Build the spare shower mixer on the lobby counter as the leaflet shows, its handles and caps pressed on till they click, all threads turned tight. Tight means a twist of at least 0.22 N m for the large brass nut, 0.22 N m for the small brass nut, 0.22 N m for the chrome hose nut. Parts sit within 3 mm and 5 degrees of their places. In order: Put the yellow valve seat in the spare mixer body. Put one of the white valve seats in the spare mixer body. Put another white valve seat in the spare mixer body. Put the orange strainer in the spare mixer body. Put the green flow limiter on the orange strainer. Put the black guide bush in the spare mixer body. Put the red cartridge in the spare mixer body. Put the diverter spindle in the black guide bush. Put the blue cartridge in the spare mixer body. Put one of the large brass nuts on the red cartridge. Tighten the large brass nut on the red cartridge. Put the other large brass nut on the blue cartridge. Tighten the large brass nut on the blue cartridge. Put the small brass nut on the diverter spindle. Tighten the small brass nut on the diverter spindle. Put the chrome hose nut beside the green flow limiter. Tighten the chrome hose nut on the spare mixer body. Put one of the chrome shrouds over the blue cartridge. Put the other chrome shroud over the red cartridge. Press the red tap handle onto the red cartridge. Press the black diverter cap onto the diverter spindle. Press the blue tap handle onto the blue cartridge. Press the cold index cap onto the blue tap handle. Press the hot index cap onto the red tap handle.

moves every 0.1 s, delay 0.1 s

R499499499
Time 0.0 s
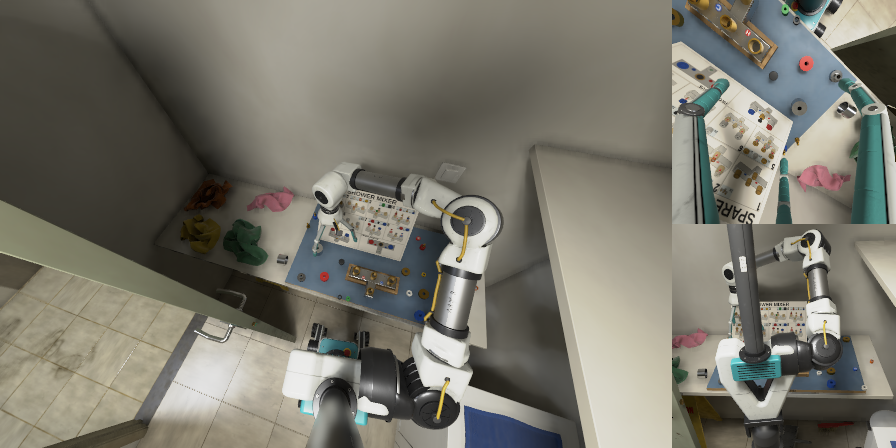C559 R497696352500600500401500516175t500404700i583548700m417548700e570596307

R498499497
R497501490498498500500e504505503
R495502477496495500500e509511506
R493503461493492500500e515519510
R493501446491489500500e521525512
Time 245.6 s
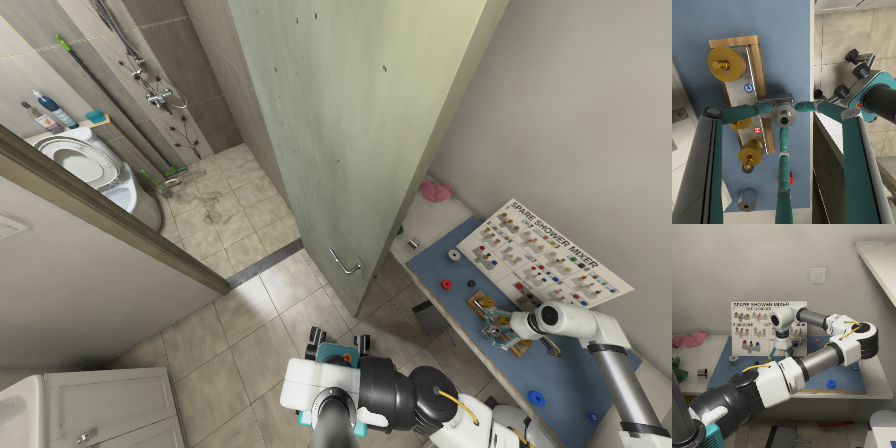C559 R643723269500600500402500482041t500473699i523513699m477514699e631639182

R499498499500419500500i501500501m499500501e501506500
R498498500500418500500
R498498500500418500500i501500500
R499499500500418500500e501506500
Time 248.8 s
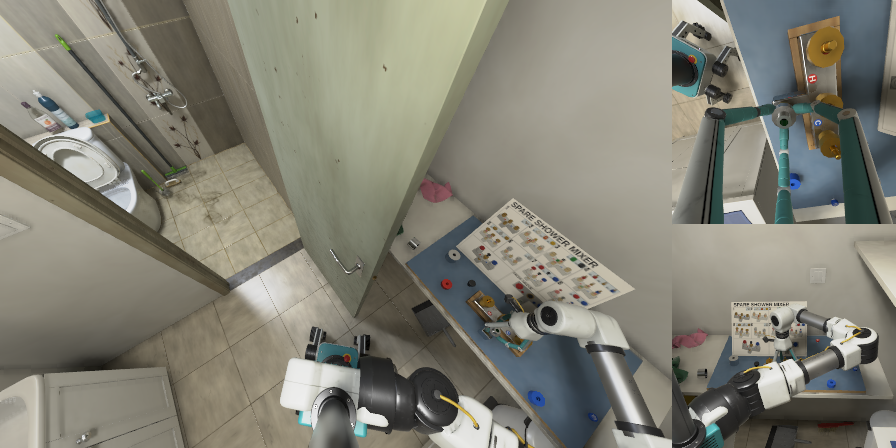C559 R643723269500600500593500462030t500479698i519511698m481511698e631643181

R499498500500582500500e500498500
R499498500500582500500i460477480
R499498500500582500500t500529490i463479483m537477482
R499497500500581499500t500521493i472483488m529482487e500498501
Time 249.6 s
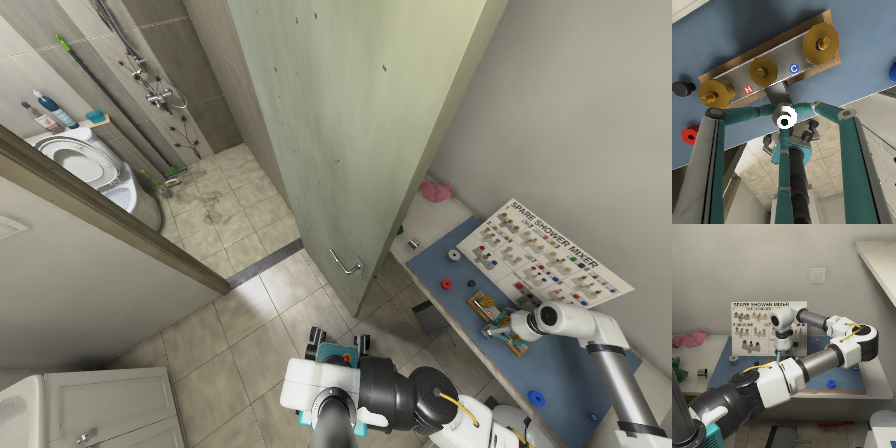C559 R643723269500600500437500423030t500479698i519511699m481511699e631640182

R498498500500581500500t500521493i471483487m528481487
R498498500500581500500e499495499
R498498500500581499500i471484488m527481488
R498498500500581499500t500524492i468483486m530480486e500499501
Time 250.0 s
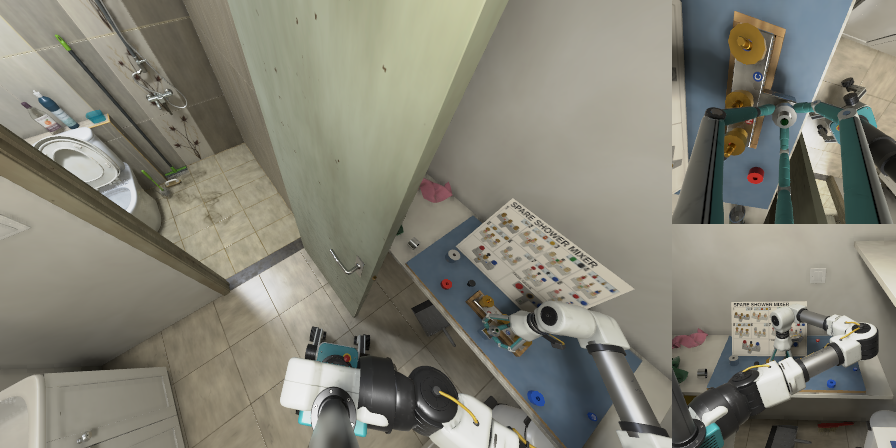C559 R643723270500600500401500488030t500479698i520511699m482511698e631639182

R498498500500581500500t500527490i464481483m534478483
R498498500500582500500t500531488i460479480m538476480
R499498500500582500500t500525491i467483486m530480486e500496501
R498498500500581500500t500508498i489494497m511493497
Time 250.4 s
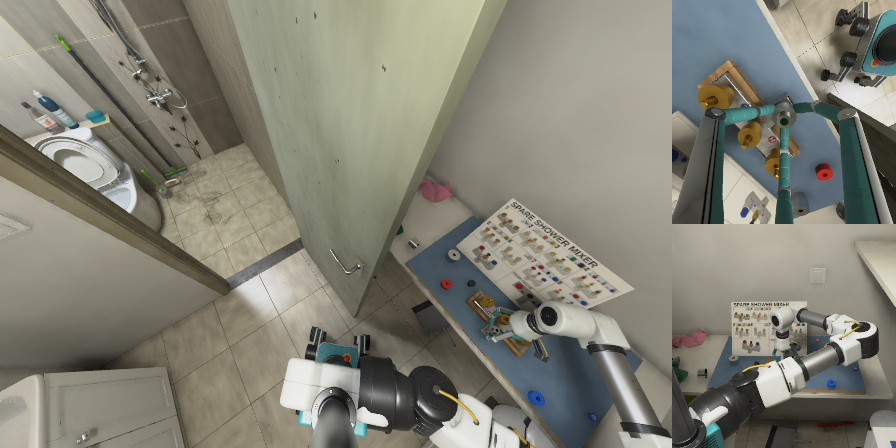C559 R643723269500600500435500576030t500479698i519511699m482511698e631637182

R498497500500577500500t500499500i501500500m500501500
R498498500500559500500t500499500i501501500m499501500e500498501
R498498500500533500500t500499500i501502500m498501500
R499499500500493500500t500499500i501502500m498500500
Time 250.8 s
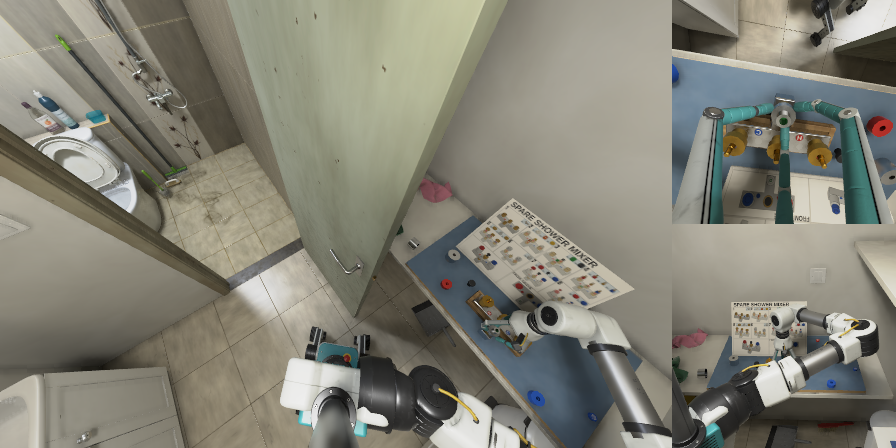C559 R643723270500600500488500599036t500475699i521511699m480513699e631636182

R499499500500459500500
R499499499500435500500e501506500
R499498499500424500500t500500499i501500500
R499498499500420500500
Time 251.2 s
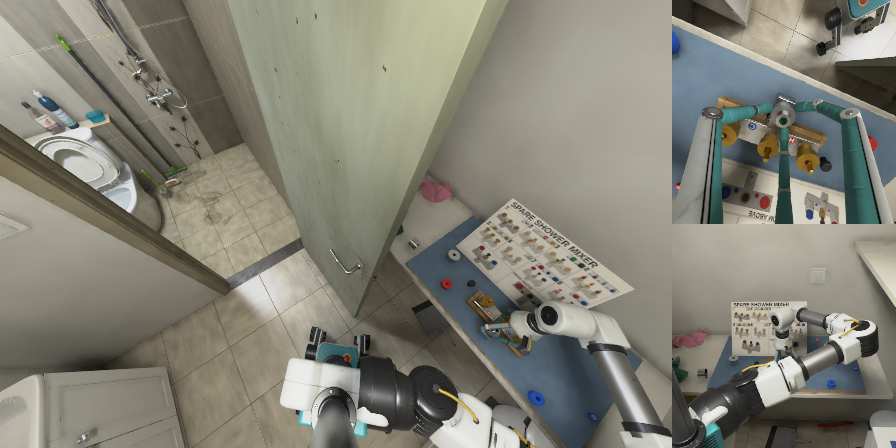C559 R643723269500600500439500579038t500474698i522512699m479513699e631637182

R499498500500419500500e501507499
R499499500500418500500t500499501i501501500m498501500
R499499500500418500500
R499499499500418500500t500498501m498501500e500505497
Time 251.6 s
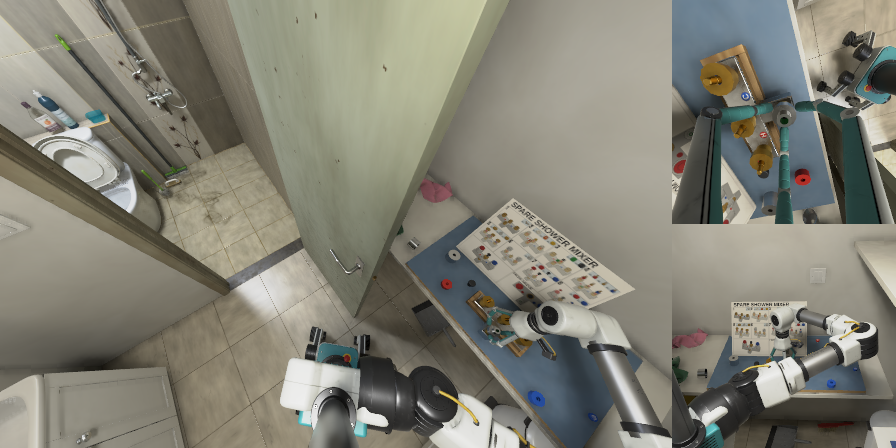C559 R643723269500600499400500504040t500473699i524513699m477514699e631639182

R498499499501419500500
R498499500501419500500e500507497
R498499500500419500500i501501501
R499498500500418500500e501506499
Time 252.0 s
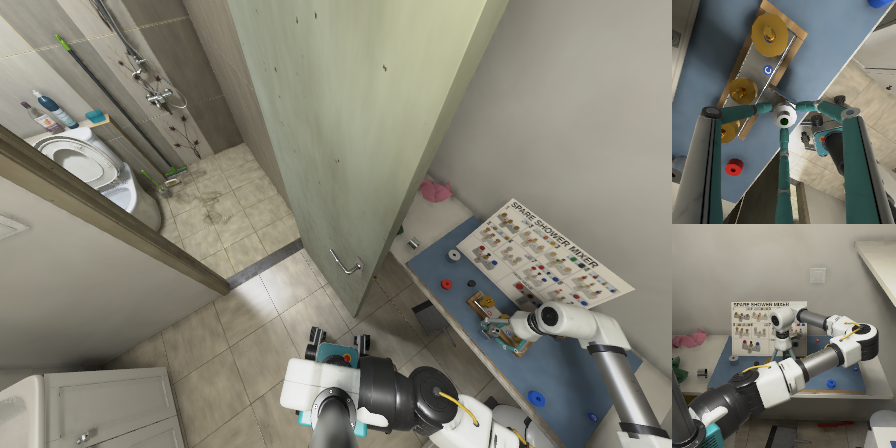C559 R643723269500600500433500425042t500472699i524514699m476514699e631640181

R499499500500418500500
R499499499500418500500m499500501e500505498
R499499499500419500500
R499498499500419500500e500505498
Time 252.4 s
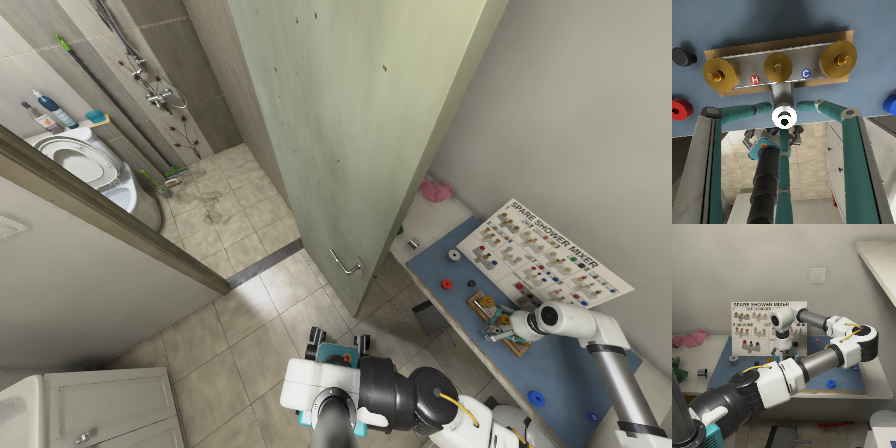C559 R643723269500600500515500401044t500472699i525514700m475514700e631641181

R499498500500419500500
R498498500500418500500e501506500
R498499500500418500500
R498499500500418500500e501506500
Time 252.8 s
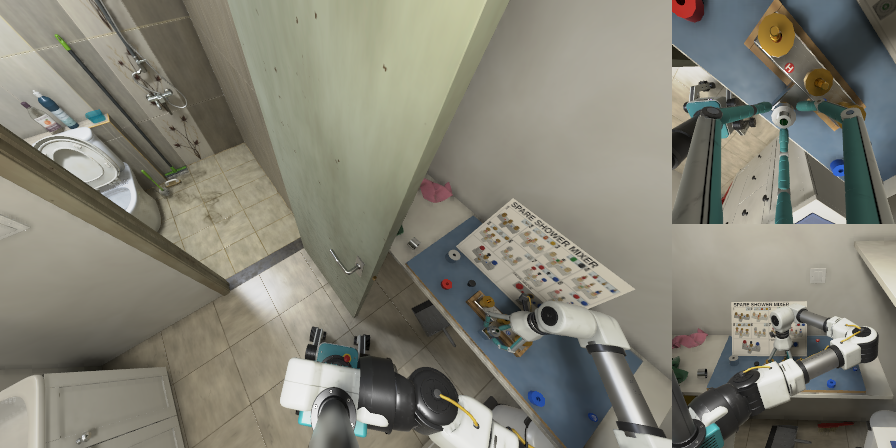C559 R643723269500600500586500449044t500472699i525514700m475514700e631643181

R499499500500418500500
R499499500500419500500e500505498
R499499499500419500500t500501501i497498500m503498500
R499498499500419500500t500504501i495497500m505497500e500505500
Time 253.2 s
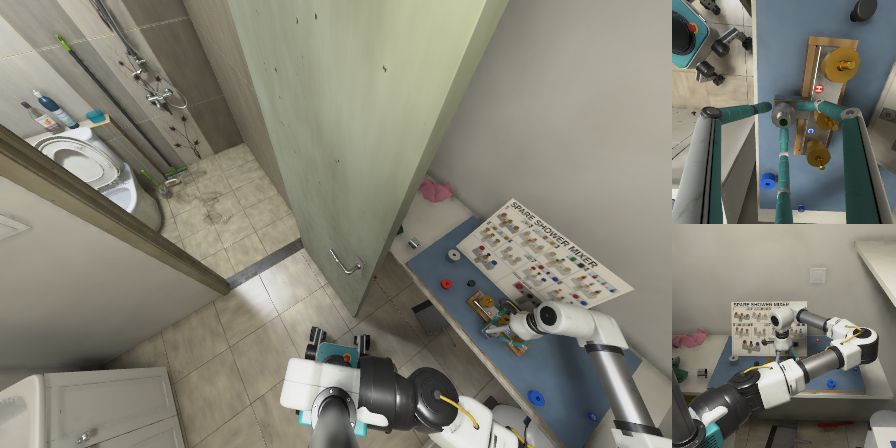C559 R643723270500600500594500534042t500472699i524514700m476514700e631644181

R499498499500422500500i495497499m505497499
R499498500500443500500t500502499
R499499500500466500500t500514495i483490494m518490494
Rt500526491i469482487m532483487
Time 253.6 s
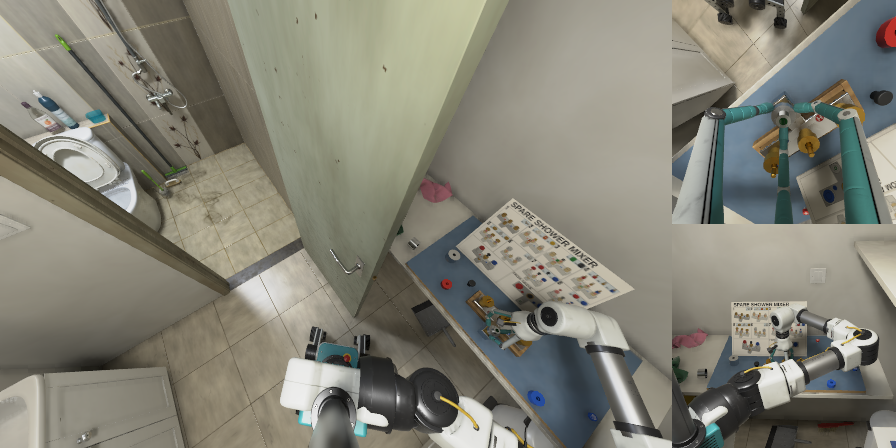C559 R643723270500600500550500587032t500477699i519511699m481510699e631645181

Rt500533487i460476480m541478480
Ri461477480
Rt500530489i463477481m539479481
R499498500500504500500
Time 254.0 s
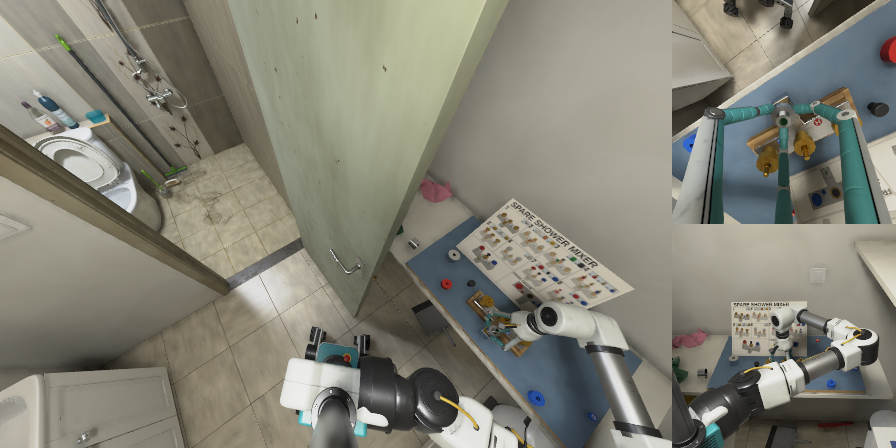C559 R643723270500600500548500588030t500478698i518511699m481510699e631645181

R499498500500525500500e500501500
R499498500500548500500
R498498500500567500500e500500500
R498498500500576500500
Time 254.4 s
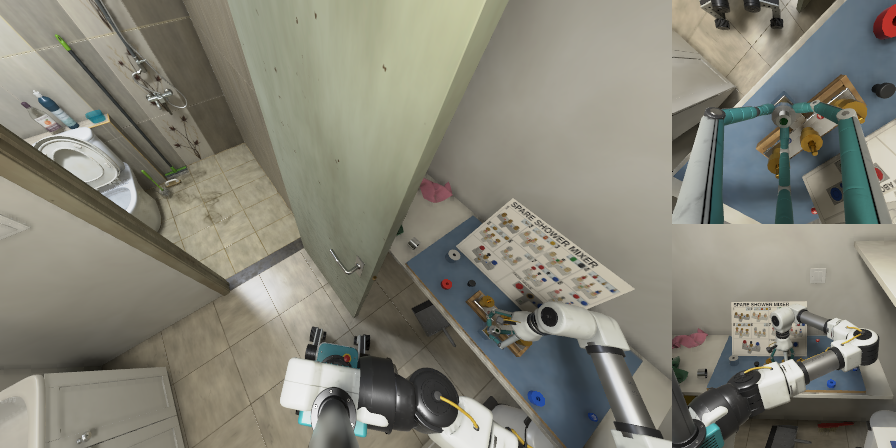C559 R643723269500600500577500563030t500478698i519510699m482511699e631644181

R498498500500580500500i462479481m537477481
R498498500500581500500e500498500
R498498501500581500500
R498498500500581500500
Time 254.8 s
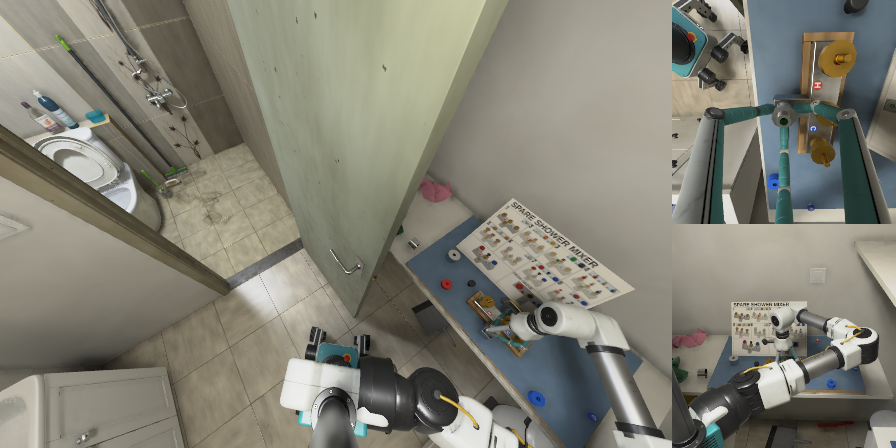C559 R643723269500600500596500472030t500478698i519511699m482511699e631643181

R499498500500581500500e500497500
R499498501500581500500
R499498501501581500500e500499500
R499498501501581500500
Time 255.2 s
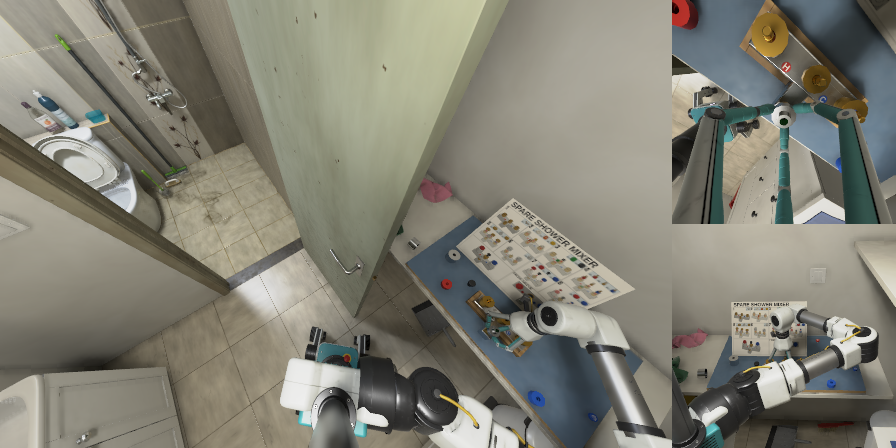C559 R643723269500600500540500408030t500478698i518511699m482511699e631642182

R499498500500581500500t500528490m537477481e500498500
R499498500500581500500
R499498501500582500500e500498501
R499498501500582499500
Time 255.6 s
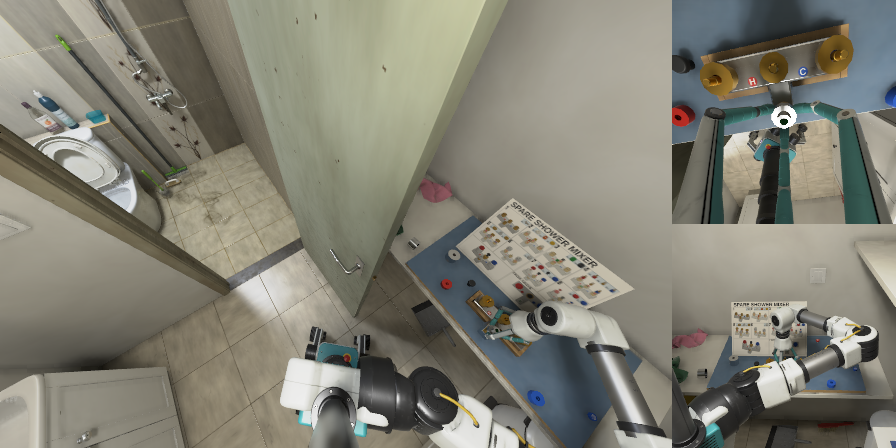C559 R643723269499600500465499406030t500478698i519511699m482511699e631641182

R499498500500582499500e500499501
R499498500500581499500
R499498500500581500500
R499498500500581500500e499495499
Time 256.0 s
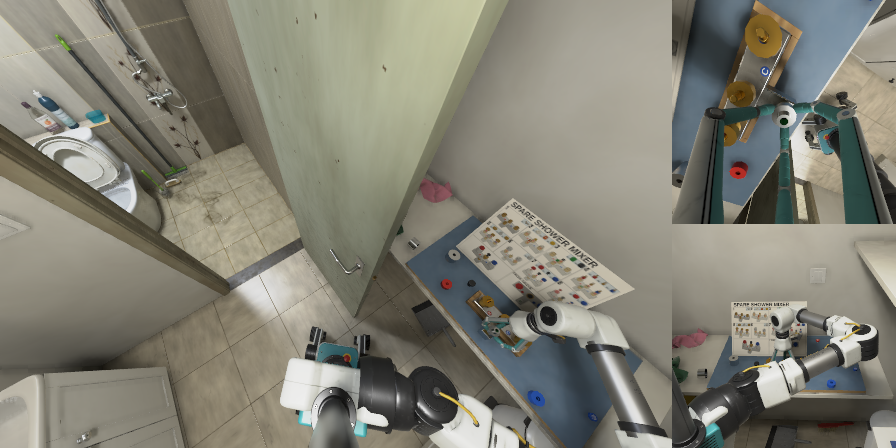C559 R643723269500600500406500467030t500478698i519510699m482511699e631640182

R499498500500581500500i461479481m536476482
R499498500500581499500t500526491i464481483m532478484e500498501
R499498500500581499500t500519494i471485488m525482489
R499498500500581499500t500515496i478488492m520487492
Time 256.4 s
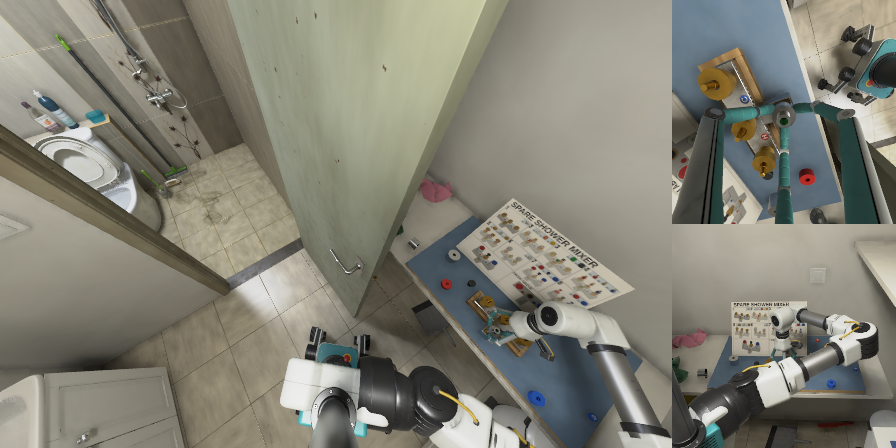C559 R643723269500600500420500560031t500478698i519511699m482511699e631638182

R499498500500581500500t500505499i492496498m507496498e500496502
R499499500500578500500t500500499i501500500m500501500
R499499500500559500500t500500499i501501500m499501500
R499499499500533500500t500499500i501501500m499501500
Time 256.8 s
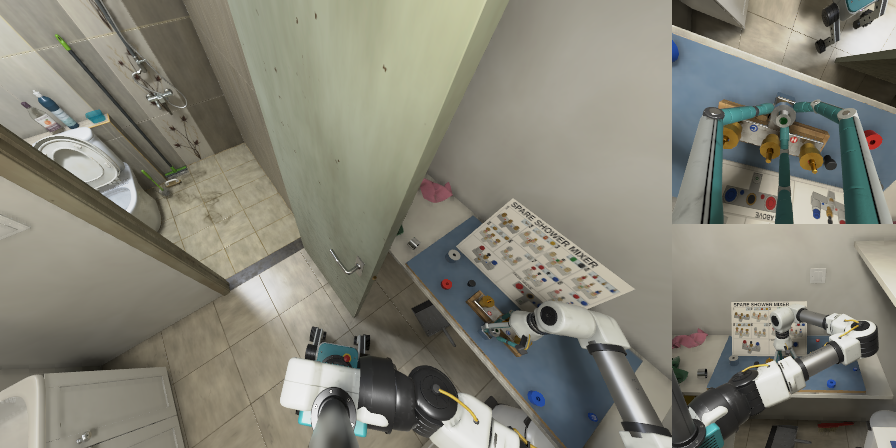C559 R643723270500600500484500599035t500475698i521511699m481513699e631636182

R498499499500494500500t500499500i501502500m498500500
R499499499500460500500t500499500m498500500e500504498
R499499500500436500500
R499498500500425500500t500499500i502501500m498501500e501507498
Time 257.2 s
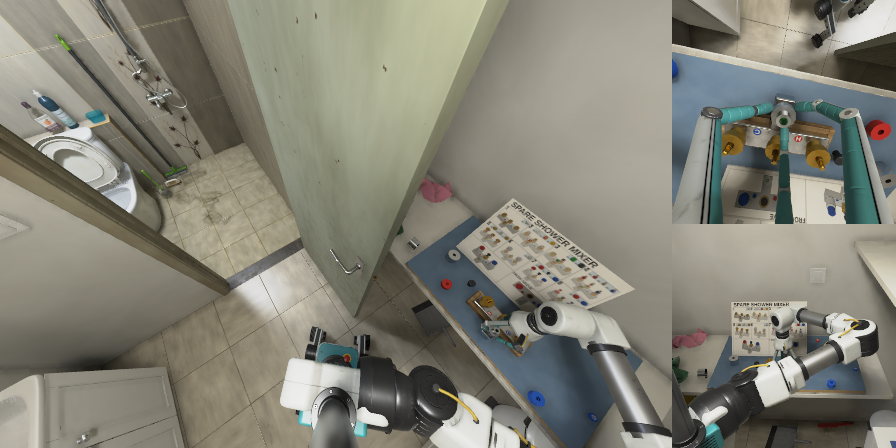C559 R643723269500600500458500591038t500474698i522513699m479513699e631637182

R499498500500422500500t500499501i502501500m498501500
R498498500500421500500t500499501m498501500e501507498
R498499499500420500500t500499501
R498499499500420500500m499500500e501508499
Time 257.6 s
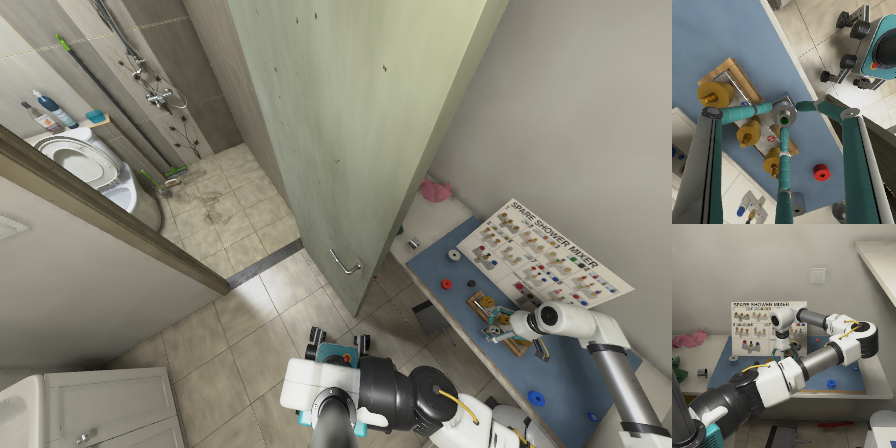C559 R643723270500600500404500528042t500473699i524514699m476514699e631638182

R499499499500420500500t500499500
R499499500500420500500
R499499500500420500500e501505500
R499499500500420500500
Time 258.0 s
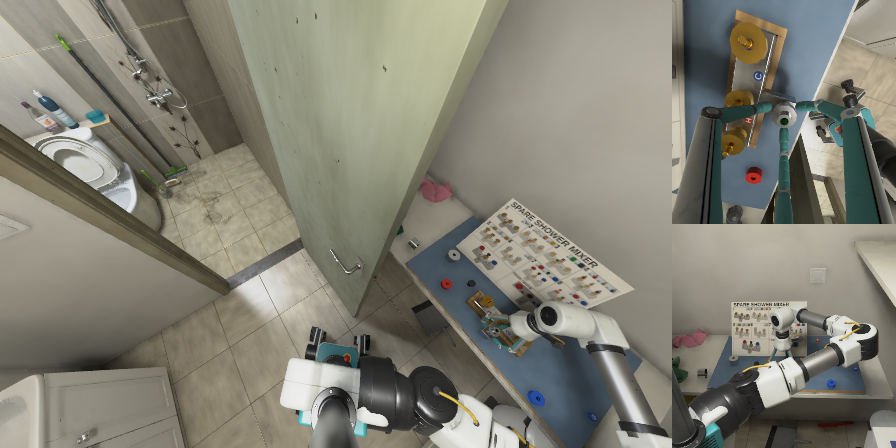C559 R643723269500600499416500445043t500472699i524514699m476514699e631640182

R499498500500420500500e500506497
R499498499500420500500
R498499500500420500500e501506500
R498499500500421500500
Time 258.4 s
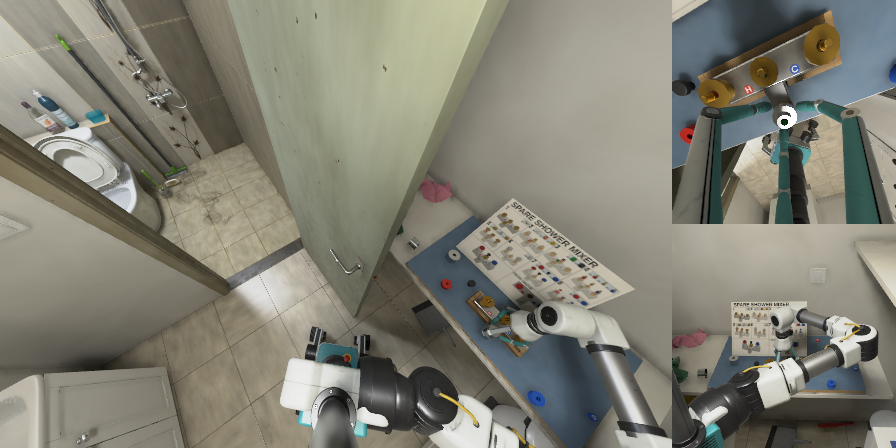C559 R643723269500600499487499401043t500472699i524514699m476514699e631641182

R498499500500421500500e501506500
R499498499500420500500
R499498499500420500500e500505499
R499499499500420501500
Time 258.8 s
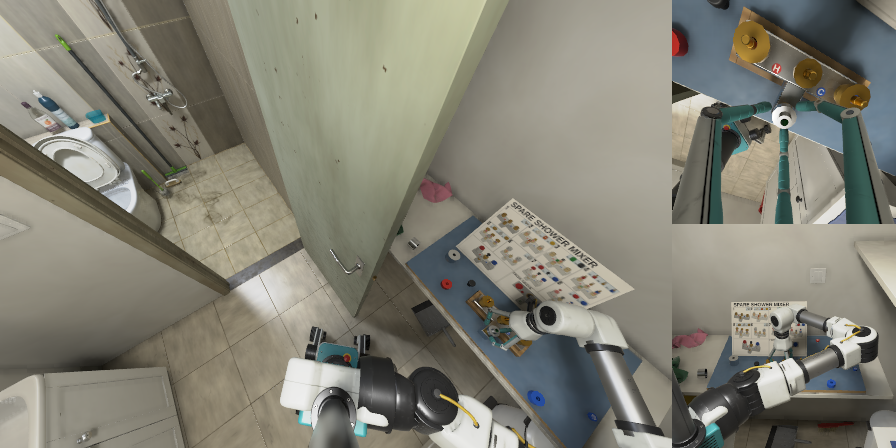C559 R643723270500600500567499426043t500472699i524514699m476514699e631643182

R499499500500420501500e500504498
R499499500500420500500
R498499500500420500500e500505499
R498498500500420500500t500502500i498499500m502499500
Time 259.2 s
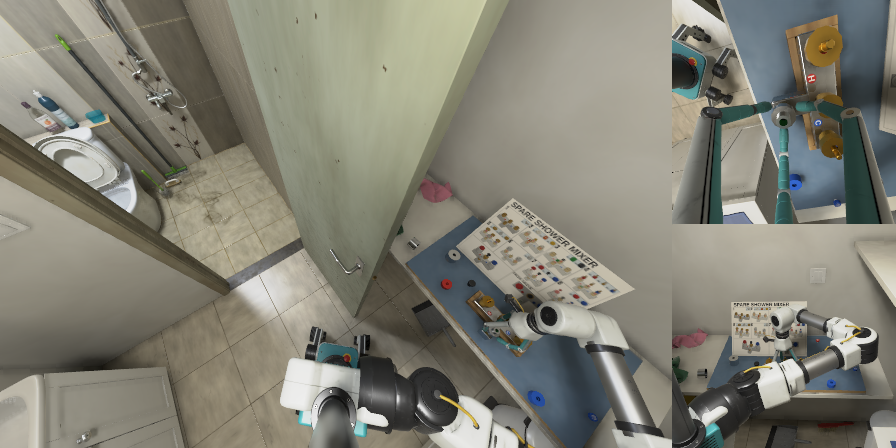C559 R643723269500600500600500502043t500472699i524514699m476514699e631643181

R498498499500420500500t500504500i496498500m504498500e500506498
R499498500500424500500t500504500i496498500m504498500
R499499500500444500500t500504500i496498500m504498500
Rt500508498i489494497m511494497
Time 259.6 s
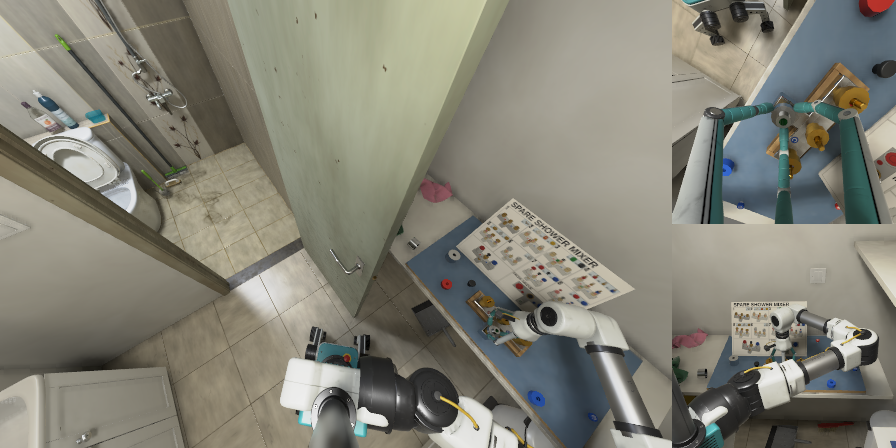C559 R643723270500600500567500574035t500476699i520512700m479512700e631645181

Rt500521493i474485489m527485489
Rt500528489i467480484m535481484
Rt500520493i476485489m527486489
Ri477485490m526486490
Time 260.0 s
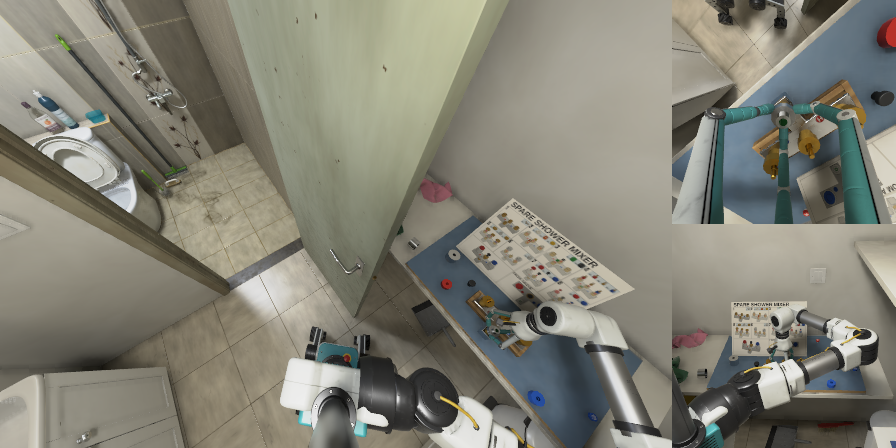C559 R643724270500600500558500581031t500478698i518511698m480511699e632645181

R499498500500503500500t500520493i475484489m528485488
R499498499500522500500t500522493i474483489m529485488
R499498499500544500500i473483488m530485488e500500500
R499498500500561500500m529483488
R499498500500569500500
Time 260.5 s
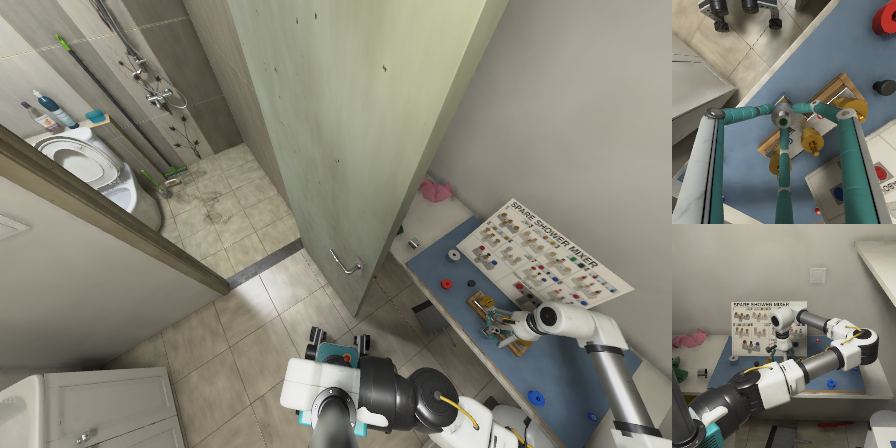C559 R643724269500600500578500563030t500478698i519510699m482512699e631644181

R498498500500572500500e500499500
R498498500500574500500i471485488m527482488
R498498500500574500500
R498498500500574500500e500498500
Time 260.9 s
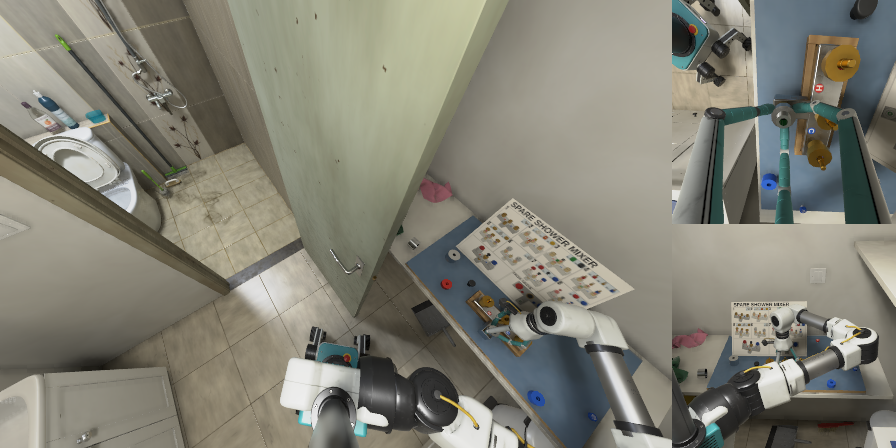C559 R643724269500600500598500481030t500478698i518510699m481512699e631643181

R498498500500574500500
R498498500500574500500
R498498500500574500500t500524492i468483486m531480486e500498500
R498498500500574500500t500527490i465480483m535478483
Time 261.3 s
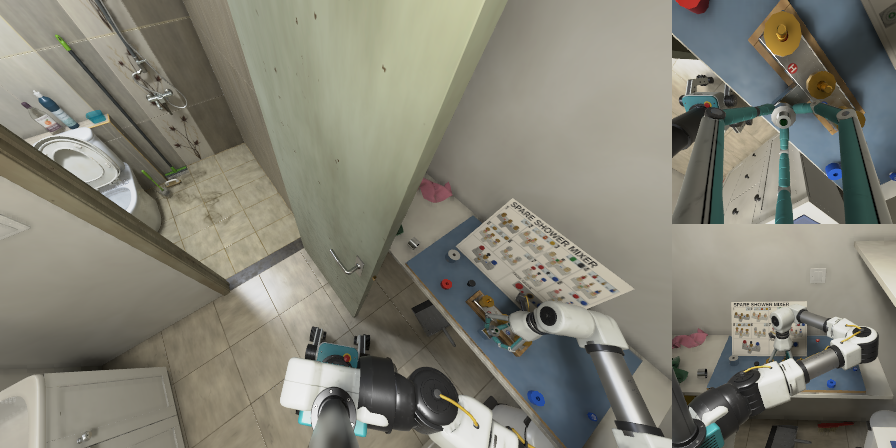C559 R643724270500600500563500422030t500478698i518510699m481512699e631642182

R498498500500574500500t500530488i461478480m538475480e500500500
R498498500500574499500
R498498500500574499500i460478480m539474480
R498498500500574499500t500531488i459478479m539474479e499496499
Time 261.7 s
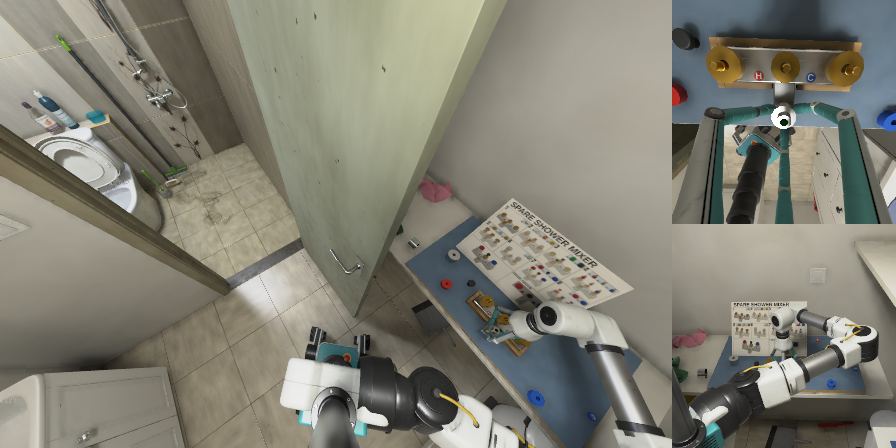C559 R643724270500600499488499401030t500479698i518510699m482512699e631641182

R498498500501574500500
R498498500501572500500e499499500
R498498500500559500500
R498498501500543500500
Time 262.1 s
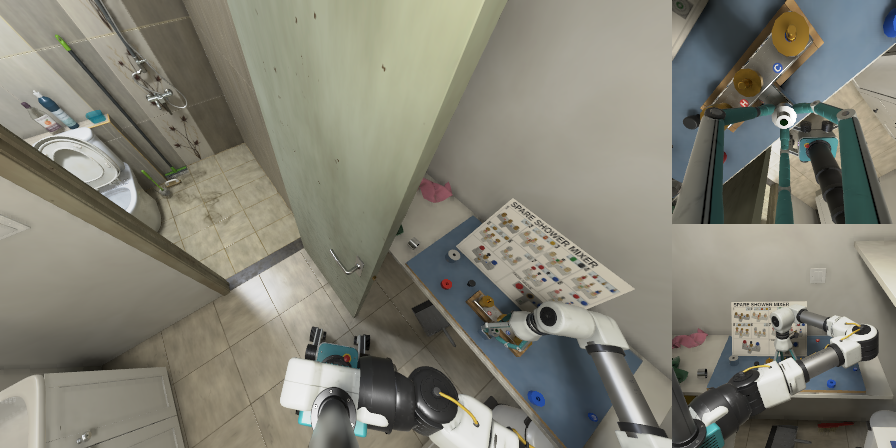C559 R643724269500600500422500438030t500479698i519510699m482512698e631640182

R499498501500531500500
R499498501500524499500
R499498500500522499500i457480479m537472479
R499498500500521499500
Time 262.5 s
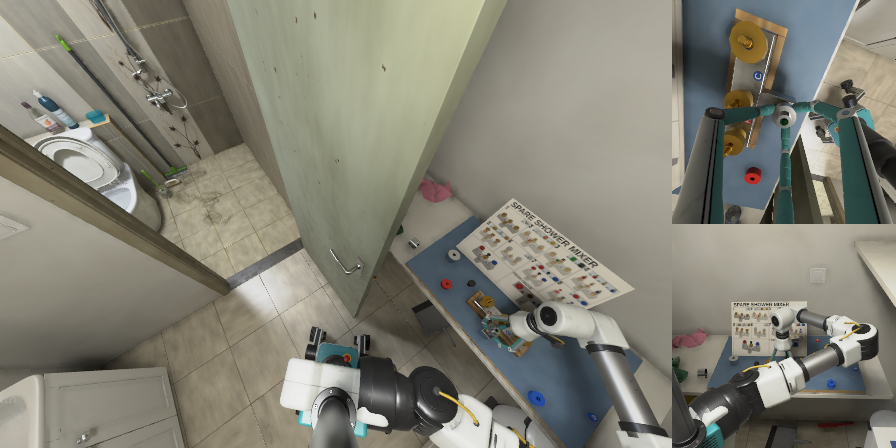C559 R643724269500600499404500472030t500479698i520509699m483513698e631639182

R499498500501517500500i456481478m536470479e500503500
R499498500501513500500
R499498500501510500500
R499498500500509500500
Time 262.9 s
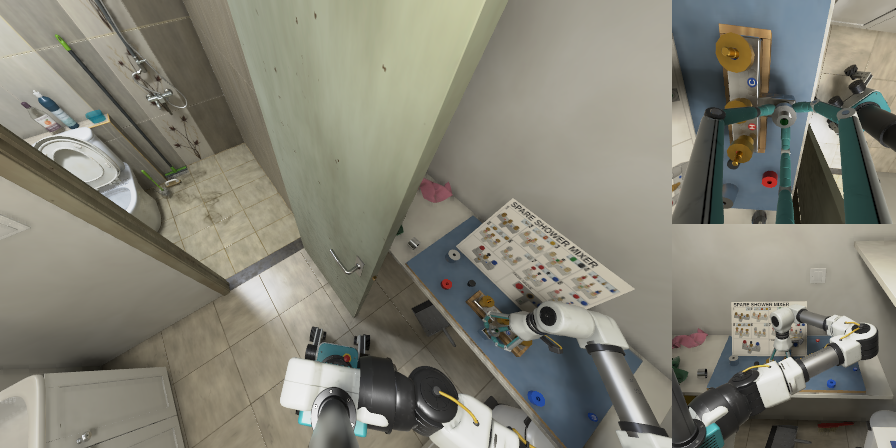C559 R643724270500600500401500487030t500479698i520509699m483513698e631640182

R499499500500498500500i455482478m535469479
hold
hold
hold
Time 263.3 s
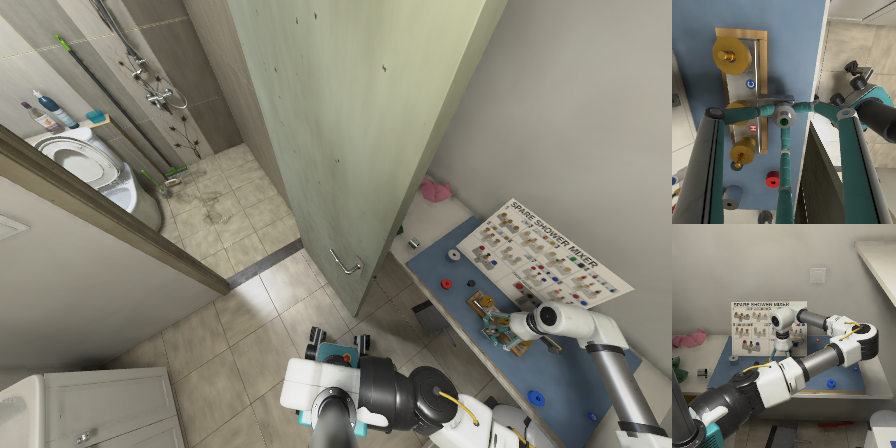C559 R643724270500600500401500487030t500479698i519510698m482512698e631640182

hold
R499498500500511500500t500532488i454481477m537468478
R499498500500520500500t500533487i453480476m539468477
R499498500500520500500
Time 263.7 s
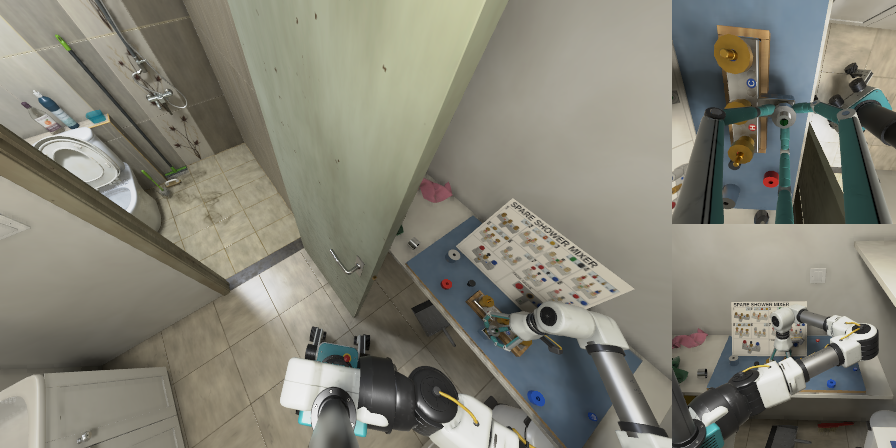C559 R643724269500600500400500490030t500479698i519510698m482512698e631639182

R499499500500514499500i452481476m538467477
hold
hold
hold
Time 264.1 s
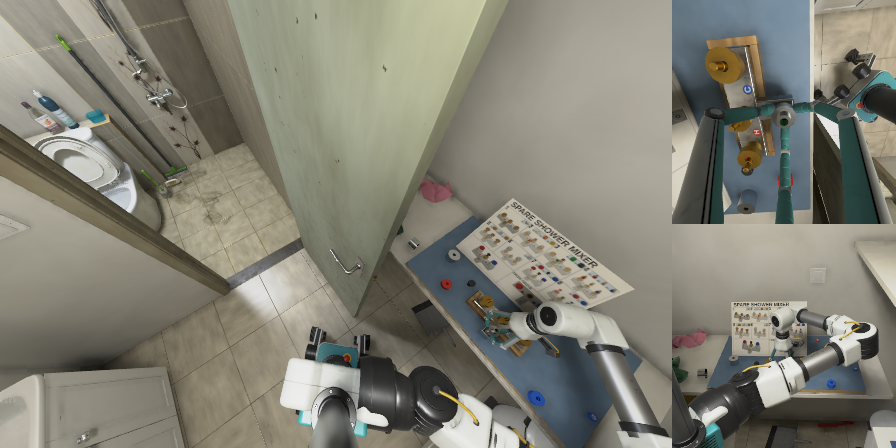C559 R643724269500600500400500505030t500479698i519510698m483512698e631639182

Rt501532487i452483476m537466477
hold
hold
R499498500t500517495i474491491m520483491
Rt500500501i500500501m500500501
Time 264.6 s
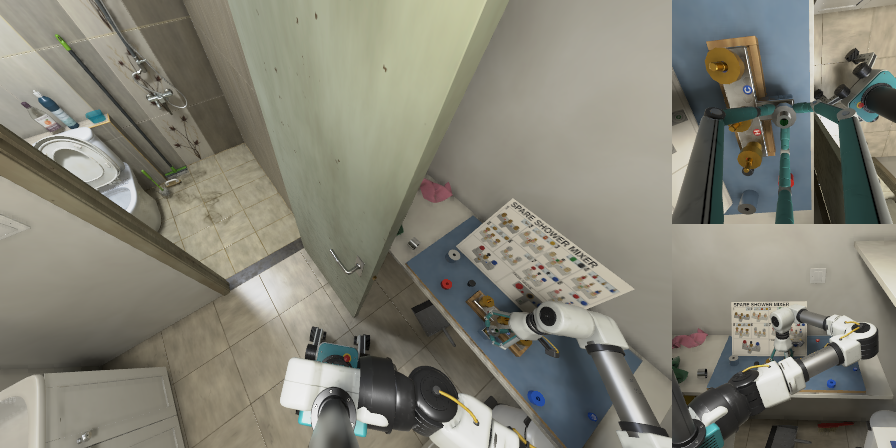C559 R643724269500600500400500505031t500478698i520510699m482513698e631639182

Rt500499500i501500500m499500500
R499497500t500499500i500501500m498500500
R498490500t500499499i500501499m498500499
R498479501500499500500t500498500i501501500m498500500
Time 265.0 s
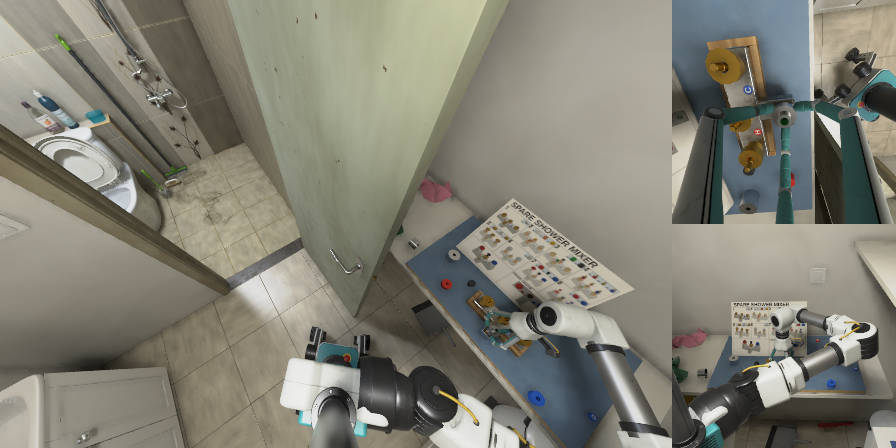C559 R643723269500600500400500506036t500476698i522511699m480514699e631639182

R497463509500495500500t500497500i502502500m498501500e504504506
R495453522500490500500i502502500m498501500
R492459543500485500500t500491501i507505500m492504501
R489473563500481500500t500489501i509506500m490504501
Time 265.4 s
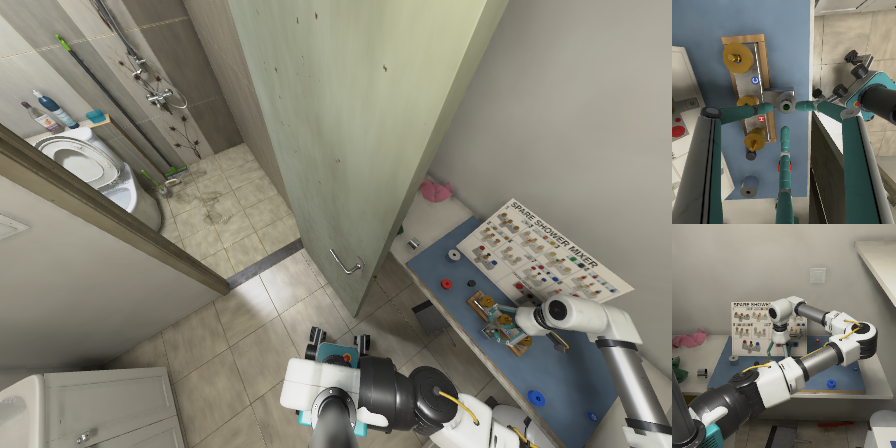C559 R643711275500600500400500497045t500471698i526514699m476516699e634640187

R487488577500479500500m491503501
R486498583500478500500
R486503585500478500500
R485505585500478500500
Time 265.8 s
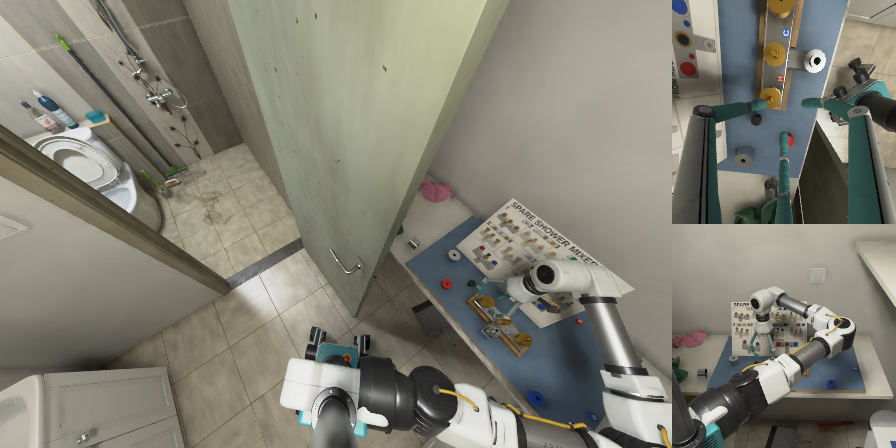C559 R639709299500600500403500474062t500463699i533518699m468519700e643649212

R485505585501478500500
R485505585501478499500e498530589
R485508583501478499500e492522583
R486513579501479499500e487517578
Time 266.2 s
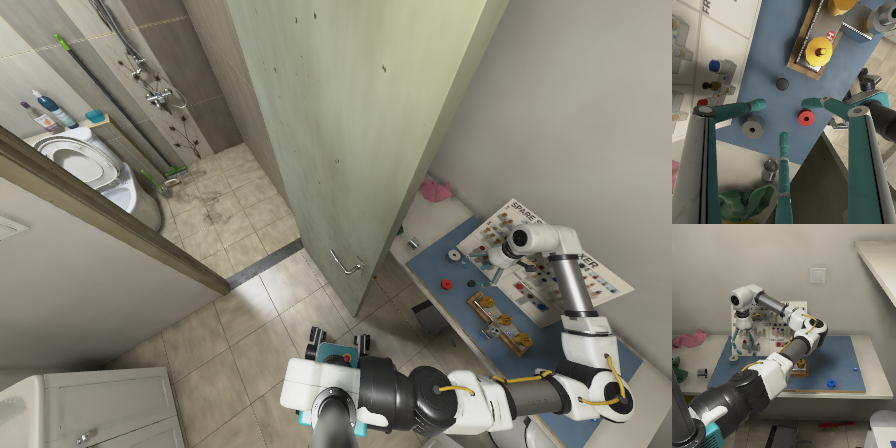C559 R635711326499600499412499452062t500463699i533518699m468519700e644659240

R488522566501480499500e486516562
R491530550501483499500
R494531530501488499500
R497527514501493499500
